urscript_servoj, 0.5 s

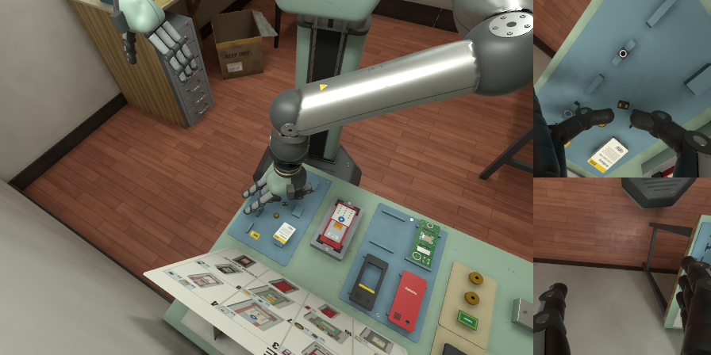R joints 144 56 -128 131 -79 26 68, 401 -291 286, 0 0 -100, 0 100 0, 126, tips 0 -75 145, 23 74 147, 0 74 147, -23 74 147. L joints 86 16 -108 92 -69 -5 105, 496 41 22, 1 -3 -100, -49 87 -3, 16, tips 0 18 129, 23 -99 132, 0 -16 131, -23 -99 132. Torso joints 713. Base. Camera 825 151 660, -49 -23 -84, -36 93 -5
servoj([2.5106, 0.9811, -2.2399, 2.2859, -1.3754, 0.4589, 1.1809]) # right
rq_move(0) # right
set_thumb([0.000, -0.075, 0.145]) # right
set_index([0.023, 0.074, 0.147]) # right
set_middle([0.000, 0.074, 0.147]) # right
set_ring([-0.023, 0.074, 0.147]) # right
servoj([1.4947, 0.2874, -1.8885, 1.6123, -1.1984, -0.0863, 1.8270]) # left
rq_move(223) # left
set_thumb([0.000, 0.018, 0.129]) # left
set_index([0.023, -0.099, 0.132]) # left
set_middle([0.000, -0.016, 0.131]) # left
set_ring([-0.023, -0.099, 0.132]) # left
set_torso([0.713])
set_base([0.000, 0.000, 0.0000])

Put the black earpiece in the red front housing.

servoj([1.4688, 0.2747, -1.9020, 1.5852, -1.1848, -0.1076, 1.8226]) # left
rq_move(224) # left
set_index([0.023, -0.103, 0.129]) # left
set_middle([0.000, -0.016, 0.130]) # left
set_ring([-0.023, -0.103, 0.129]) # left
set_base([0.000, 0.000, 0.0001])
